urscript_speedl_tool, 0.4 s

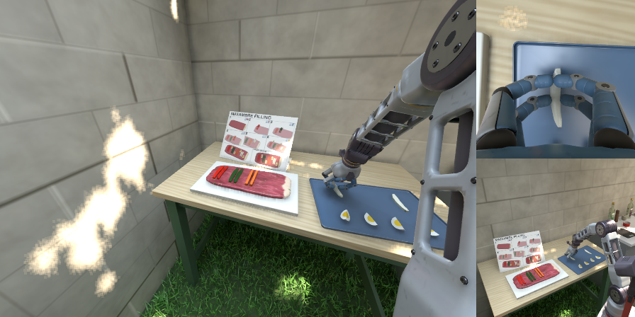R 421 419 564, 6 93 36, 99 0 -17, 0, tips 18 -10 128, 18 5 127, -18 14 131, -18 -14 131. Base. Camera 460, 0 46 89, 100 0 0

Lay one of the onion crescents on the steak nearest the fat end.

speedl(in_tool([0.008, 0.000, -0.021, 0.00, 0.00, 0.00]), a=5)
rq_move(255)
set_thumb([0.000, 0.000, 0.000])
set_index([0.000, 0.000, 0.000])
set_middle([0.000, 0.000, 0.000])
set_ring([0.000, 0.000, 0.000])
set_base([0.000, 0.000, 0.000])
